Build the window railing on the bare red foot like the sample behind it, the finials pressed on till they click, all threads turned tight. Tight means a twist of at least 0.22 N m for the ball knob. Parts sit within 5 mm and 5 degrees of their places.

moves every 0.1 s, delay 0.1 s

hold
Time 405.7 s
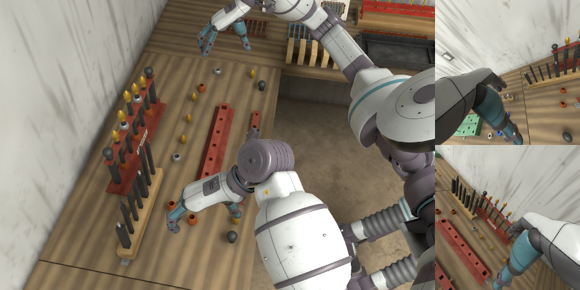C551 R504707523500600500401500486119t521486652i530630654m506630655e600725580 L490707366500600500599500515119t522514652i530370654m506370654e563687271

hold
Li501500500m501500500
Li503500500m502500500
Li503500500m503500500
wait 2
Li501500500
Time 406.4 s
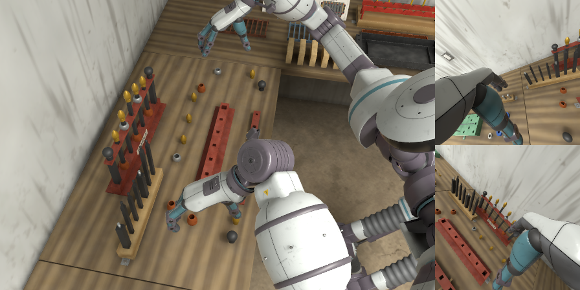C551 R504707523500600500401500486119t521486652i530630654m506630655e600725580 L490707366500600500599500515119t521514652i534371654m509370654e563687271

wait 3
Ri501500500m501500500
Ri503500500m502500500
Rm503500500
Ri503501500
hold
hold
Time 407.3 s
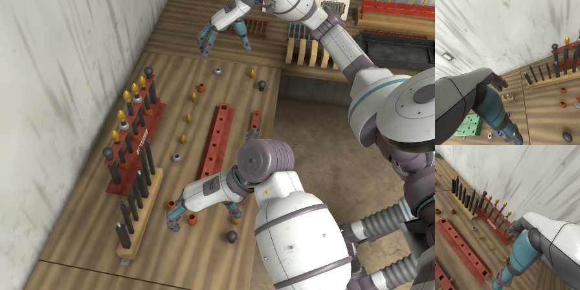C551 R504707523500600500401500486119t521486652i534630653m509630655e600725580 L490707366500600500599500515119t521514652i534371654m509370654e563687271

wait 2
R500498500 L500498500e498502501
R501493500e500494500 L501493500e493508503
R501487500e500488500 L501486500e490509505
R501481500e501482500 L500481500e491504506
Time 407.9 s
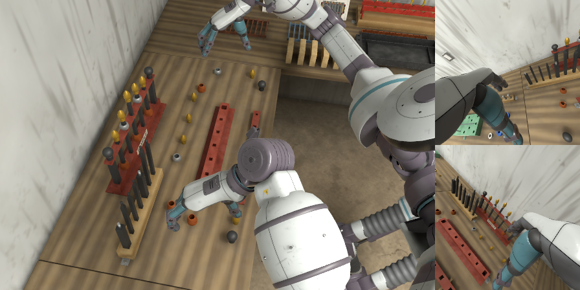C551 R504705523500600500401500486119t521486652i534630654m509630655e600722580 L490705366500600500599500515119t521514652i534371654m509370654e560689272

R500476500e503475501 L500476500e492498507
R500471500500500501500e504469501 L501472500e493494508
R500473500e504471501 L501474500e494492507
R501476500e502473500 L500475500e495489506
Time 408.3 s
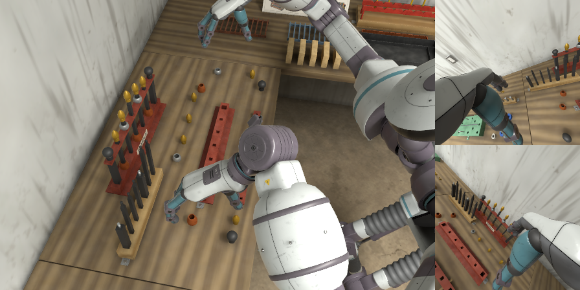C551 R504694523499600501401500486119t521486652i534630654m509630655e601710581 L491694366500600500599500515119t521514652i534371654m509370654e557687275

R500478500e502476500 L499477500500500501500e497489506
R500478500e503476500 L500478500e497488505
R500477500e503474501 L500477500e498487506
R500480500e503477501 L500480500e498487506
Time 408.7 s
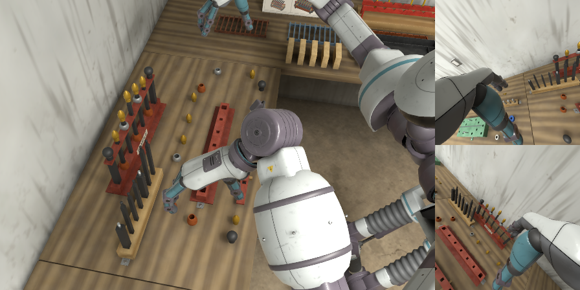C551 R504686523500600500401500486119t521486652i534630654m509630655e602702581 L491685366499600500599501515119t521514652i534371654m509370654e557684276

R500480500e503478500 L500481500e497489505
R500480500e503478500 L500480500e498488505
R500478500e503475500 L500478500e498486506
R500478500e504474501 L500478500e498486506
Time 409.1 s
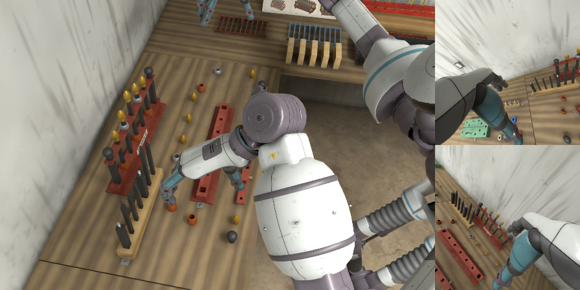C551 R505676523500600500401500486119t521486652i534630654m509630655e604689581 L491675366499600500599501515119t521514652i534371654m509370654e555677279

R500479500e504476501 L500480500e498488506
R500482500e503478500 L500483500e498490506
R499482501e504478500 L499483500e498491507
R499485500e503480500 L499486500e499493507
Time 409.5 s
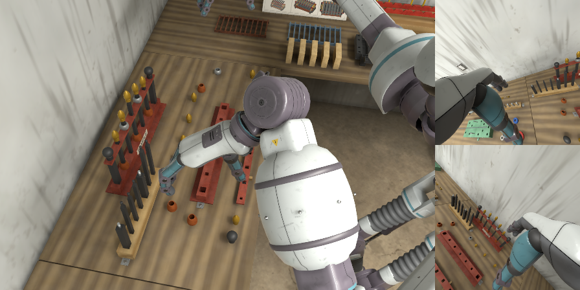C551 R505667523500600500401500486119t521486652i534630654m509630655e605678581 L491666366499600500599501515119t521514652i534371654m509370654e555673281

R499491500500500500500e502486500 L499492500500500499500e499498506
R499498500500500499500e500495500 L499500500e497506506
R499502500e499500500 Le496508505
hold
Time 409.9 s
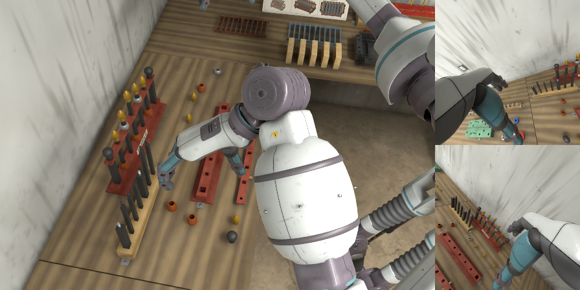C551 R504664523501600501401501486119t521486652i534630654m509630655e606675581 L490664366501600500599499515119t521514652i534371654m509370654e554674283

hold
hold
hold
R500499499
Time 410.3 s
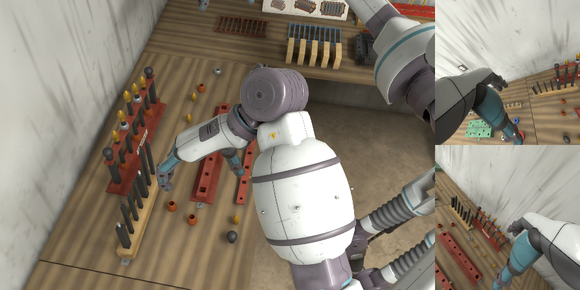C551 R504664523501600500401501486119t521486652i534630654m509630655e606675581 L490664366500600500599500515119t521514652i534371654m509370654e554674284

R498499496500499500500
R497498493501498500500
R497497491501498500500
R497497490501498501500e508474500
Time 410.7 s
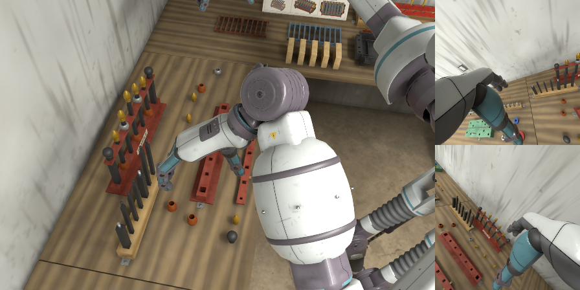C551 R503664522501600501401501484119t521486652i534630654m509630655e607671581 L490664367500600500599500515119t521514652i534371654m509370654e554674284

R497497491501498501500e513469500
R498497495501498500500e516465499
R499500498e519466498
R500500501499500500500e522467497
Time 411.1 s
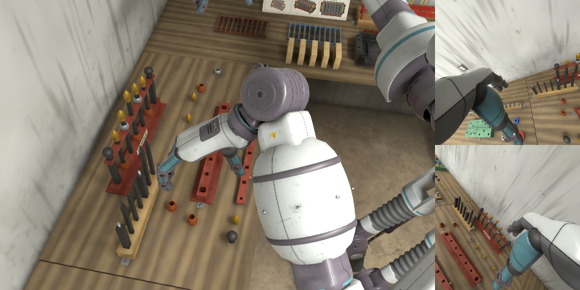C551 R502663518501600503402502481119t521486652i534630654m509630655e614653581 L490664366500600500599500515119t521514652i534371654m509370654e554674284

R501501505498502501500e524472497
R502500508498503501500e524475497
R503501510498503501500e522479496
R503500509e518483496
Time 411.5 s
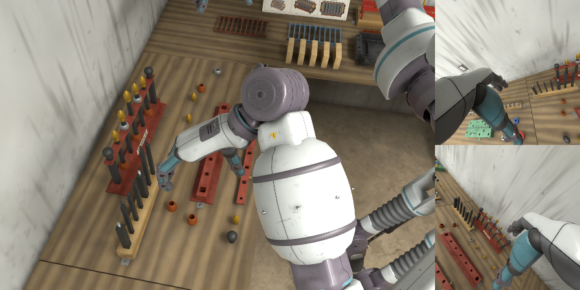C551 R503664520501600501401501484119t521486652i534630654m509630655e624641579 L490664366500600500599500515119t521514652i534371654m509370654e554674284

R502501506499501500500e513490498
R501500503
R500500501500501500500
hold
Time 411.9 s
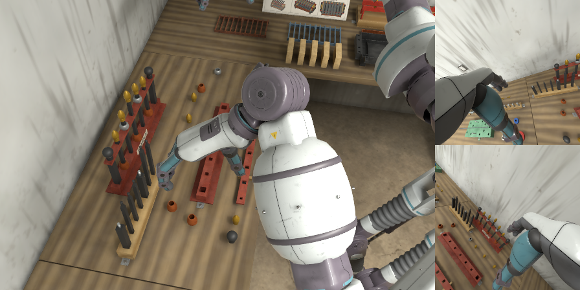C551 R504664523501600500401501485119t521486652i534630654m509630655e627639579 L490664366500600500599500515119t521514652i534371654m509370654e554674284

hold
hold
R497515506500501500500t500503501i500496501m500497500 L499514506500501500500t500497501i500506501m500503500e505496494
R494531512500503500500t500506501i500493501m500493500 L496530513500503500500t500494501i500510501m500507500e511491487
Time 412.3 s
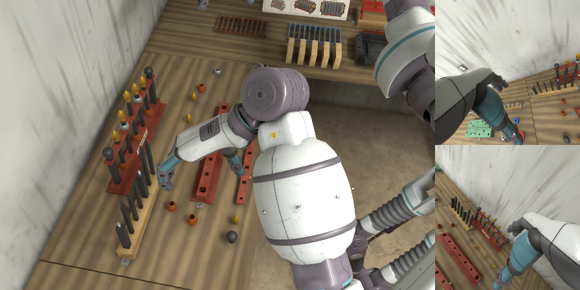C551 R503666523500600501401500486119t521487652i534629654m509630654e627639579 L490666367500600500599500514119t522513652i534372654m509370654e554673283

R490545518500504500500t500509501i500491501m500490500 L494544518500504500500t500490501i500512500m500510500e514487484
R488552522500505501500t500511501i500490500m500489500 L493552521500505500500t500489501i500510500m500511500e508498491
R487558523500505500500t500511500i500490500m500489500 L493558522500505500500t500489500i500510500m500511500e501518498
R487558523500505500500t500511500i500490500m500489500 L492560523501505500500t500490500i500510500m500511500e496530505
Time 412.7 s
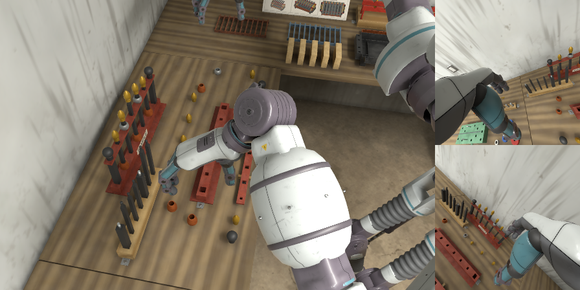C551 R499687532501600500400501493097t522500654i534616655m509617654e630642580 L488687376501600499600499507095t522500654i534387655m509383654e557673280

R487559523500505500500t500510500i500490500m500489500 L492560523501505500500t500490500i500511500m500511500e495532507
R487559523501506501500t500510500i500489500m500489500 L492560524500505500500t500489500i500511500m500511500e495531508
R488559523501506501500t500511500i500489500m500489500 L493559524500506501500t500489500i500511500m500511500e496531509
R488558524500505501500t500510500i500489500m500489500 L493557524501506501500t500490500i500511500m500511500e497531510
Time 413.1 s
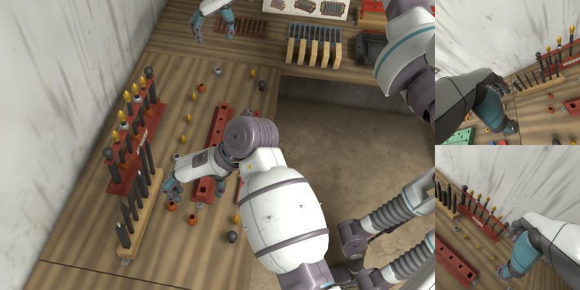C551 R494712541501600500400501501070t522512653i534603655m509603655e627644580 L484712386501600499600499500068t522487653i534401655m509397654e555686283

R488560523500505500500t500509500i500489500m500489500 L494559523501505500500t500491500i500511500m500511500e497532511
R487559524501505500500t500509500i500489500m500489500 L493559523500505500500t500491500i500511500m500511500e496531513
R487560523501505501500t500509500i500489500m500489500 L492560523500505501500t500491500i500505500m500511500e497531514
R487559524501506501500t500509500i500494500m500495500 L492559523500505501500t500490500i500504500m500505500e498531514
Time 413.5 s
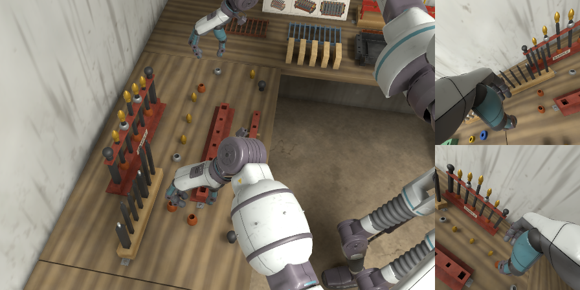C551 R489734550501600500400501507048t522522653i534591655m509591655e623650581 L482734394501600499600499493046t522478654i534413655m509409655e553696287

R487558523500506501500t500499500i500499500m500499500 L493558524501505500500t500501500i500501500m500501500e498530515
R487558523500506501500t501512497i499492498m500493498 L493558523501505500500t501489497i499508498m500506498e499533517
R488557522501505501500t500501500i500498500m500498500 L493555522500505501500t500499500i500501500m500502500e502537518
R489552521501505500500t500504500 L494551520500505501500t500497500i500501500m500501500e502533517
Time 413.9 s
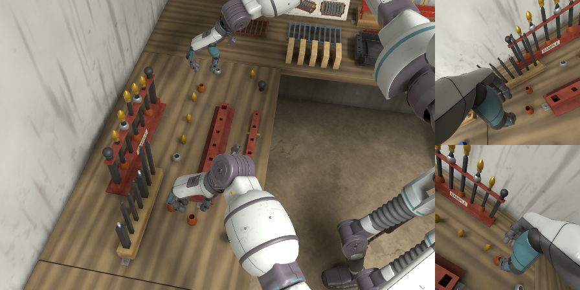C551 R484762560501600500401501515030t522532652i533582654m509583654e613664582 L478761405501600499599499484030t522468652i533419654m509417653e552713297

R491541517501504500500t500511498i500496499m500495499 L495541516501504501500t501485497i500506499m500506498e501523514
R494529512500503501500t500501500i500501500m500501500 L496529511t499500500i500498500m500499500
R497513506 L498514505500501501500t499502501
R499504501 Lt499508502
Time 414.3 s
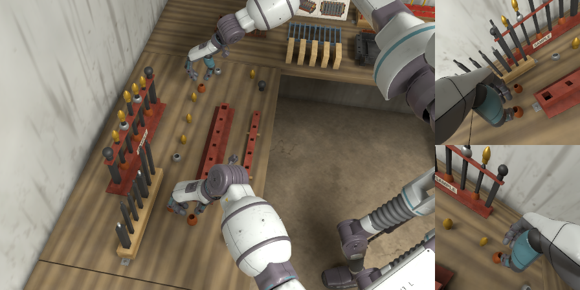C551 R481775566501600499402501520029t522534652i534583654m509584654e609672582 L477775411500600499598499480028t522466653i533417654m509416654e553720301

hold
R500500500501500500500
hold
hold
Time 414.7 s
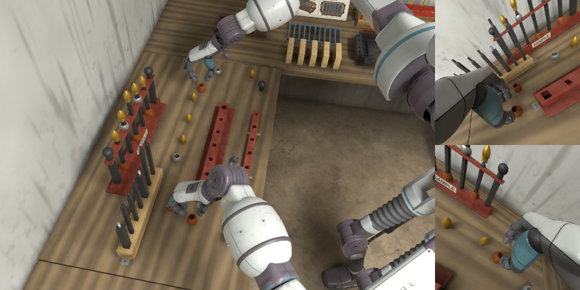C551 R481775565500600500402500520033t522532653i534584655m509585654e609672582 L477774411500600499598500480033t521469653i533415654m509415654e553720301

R500508500 L500509500
R501518500 L500518501501500500500
R501525499 L500525501
R501525499 L499525501
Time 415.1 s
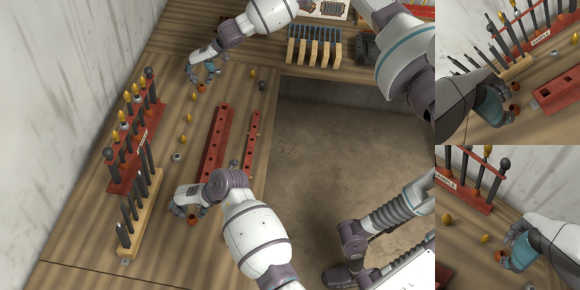C551 R481781565500600500402500520033t522532653i534584655m509585654e608675582 L477781411500600500598500480033t521469653i533415654m509415654e554724302

R500523500500499500500 L500522500e503507502
R500518501 L500518500500500500500
R500510500 L499509500
hold
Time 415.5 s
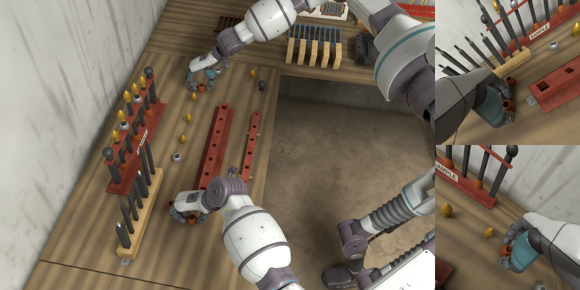C551 R481788565500600500402500519033t521531653i534584655m509585654e606679581 L477788411501600500598499480033t521469653i533415654m509415654e555726303

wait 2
Rt500502500i500497500m500497500 Lt500496500i500502500m500503500
Rt500504500i500495500m500496500 Lt500494500i500504500m500504500
Rm500496500
Rt500504500i500498500m500496500 Lt500499499i500504500m500504500
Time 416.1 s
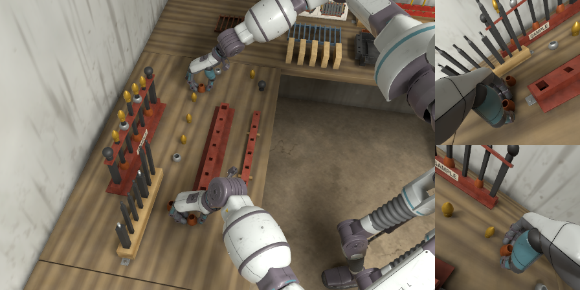C551 R481788565500600500402500519029t521533653i534581655m509582654e606679581 L477788411501600500598499480029t521467654i533418654m509418654e555726303

Rt500501500m501500500 Lt501496499i500501500m500501500
Rt501507499i499496499m500497499 Lt501488497i500503499m500504499
Rt501515497i499492498m500495498 L500501500t502481495i499506498m500506497
Rt502519495i499490497m499492497 Lt502479495i499507498m500507497
Li499508498m500508497
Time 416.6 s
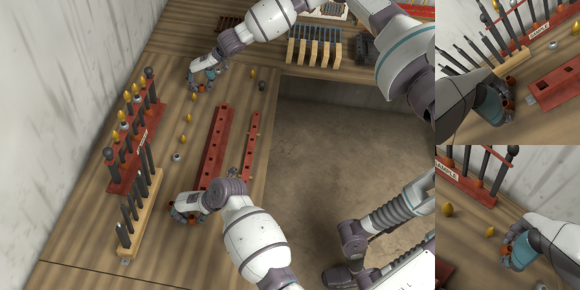C551 R481788565501600500402500519025t521535653i534580655m509581654e606679581 L477788411501600500598499480025t522464653i534419654m509419654e555727303

Rt502519495i498490497m500490497 Lt501482495
hold
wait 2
L500492501
L501482504
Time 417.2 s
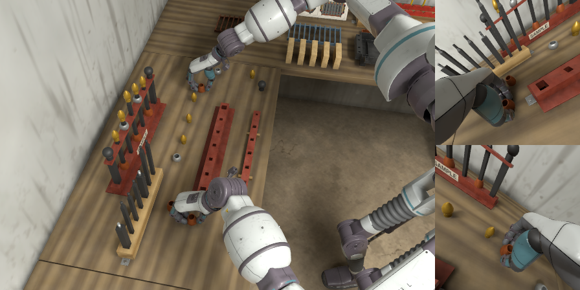C551 R481788565500600500402500519025t522535653i534579654m509580654e606679581 L477788411501600500598499480025t522464653i534419654m509419654e555726303

L504476514
L509477525
L513476536e483493523
L514476544e481493530
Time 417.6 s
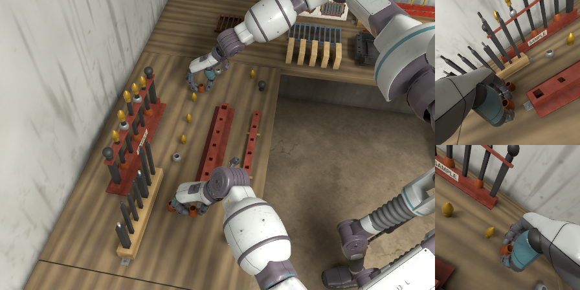C551 R481788565500600500402500519025t522535653i534579654m509580654e606679581 L480779418500600500598500480025t521464653i534419654m509419654e551724308

L514483548e481497537
L514491549e484502540
L513499548e487505541
L511502545e490506539
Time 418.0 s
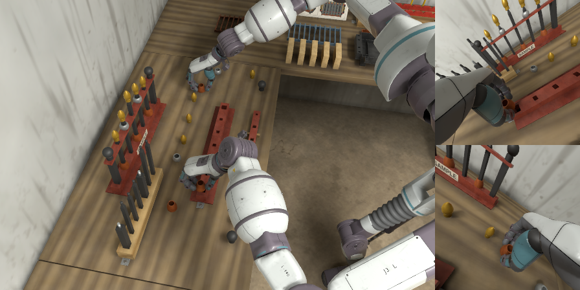C551 R481788565500600500402500519025t522535653i534580654m509580654e606679581 L485773438500600500598500480025t521464653i534419654m509419654e544724324

L509507534e494506530
L505510521
L502513510
L500514503
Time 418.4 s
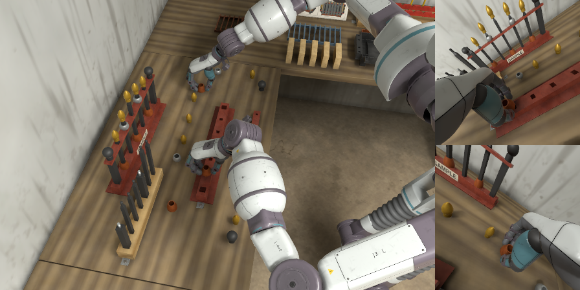C551 R481788565500600500402500519025t522535653i534580654m509580654e606679581 L488775450500600500598499480025t521464653i534419654m509419654e542726333

L500509500
hold
hold
R502490499 L500501500t501487497i499506499m499507498
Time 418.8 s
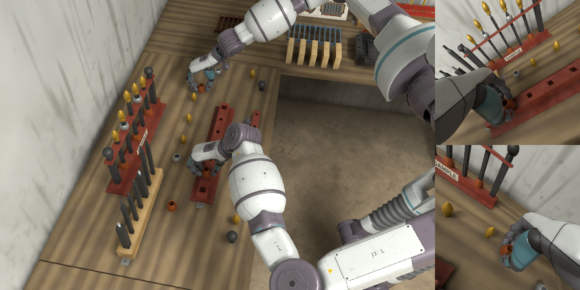C551 R481788565500600500402500519025t522535653i534580654m509580654e606679581 L488779451500600500598500480025t521464653i534419654m509419654e543728334

R504479495 L500500500t500496499i500502499m500502499
R512471485 Lt500501500i500499500m500499500
R521472472
R524477458 Lt500501500i500499500m500499500
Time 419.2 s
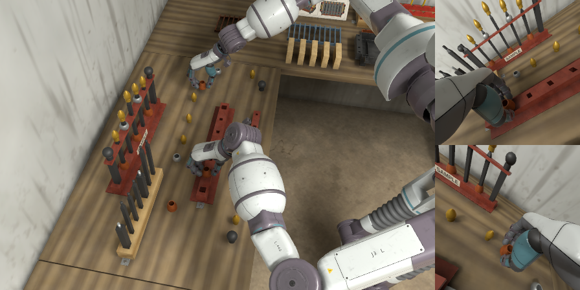C551 R485780561500600500402500519025t522535653i534579654m509580654e610670582 L488779451500600500598500480028t521465653i534418654m509417654e543728334

R522484448499500499500 L500498499i500499500m500499500
R520491441 L500489500t500502500i500498500m500498500
R518494438 L499480499500502500500
R518497439 L496481495500506500500t500502500m500499500e495486490
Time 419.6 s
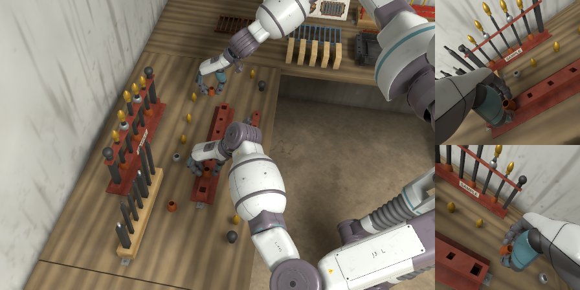C551 R494774539500600500402500519025t522535653i534579654m509580654e611668582 L489776451500600500598500480031t521467653i534416654m509416654e542727333

R518499443 L491487488499512500500
R514503455 L484495481500519500500t500501500
R509508469 L478499475500525500500
R505514485 L472503471500528500500e504481466
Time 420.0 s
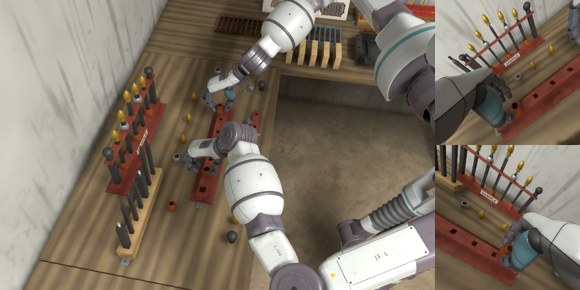C551 R501774517500600500402500519025t522535653i534579654m509580654e608675582 L484772445500600499591500460033t521468653i534415654m509415654e542720323

R502516495 L469504472501530499500e502479472
R500511500 L468504472501530499500e501481479
L469504472501529500500e498479486
L470503473501528500500e497481493
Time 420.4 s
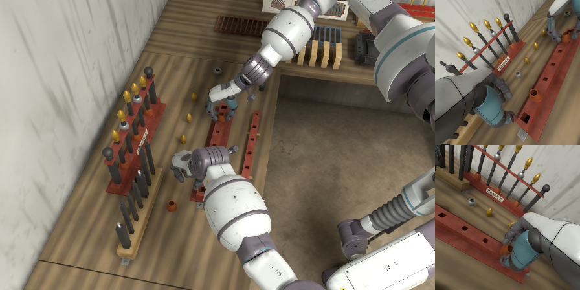C551 R501779515501600500402501519025t522535653i534579654m509580654e607678581 L472773434500600498566498425033t521468653i534415654m509415654e542711314

L471503475501527500500e497491501
L477503480501522500500e498500505
L484502486501515500500
L491501493500508500500
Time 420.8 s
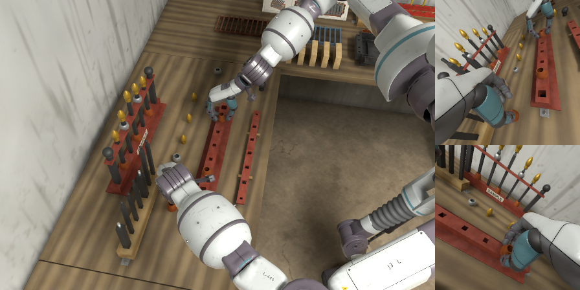C551 R501779515501600500402501519025t522535653i534579654m509580654e607678581 L462774425500600499538500408033t521468653i534415654m509415654e541709315

L497500498500503500500
L500500500
Rt501519495i499491498
R500500500
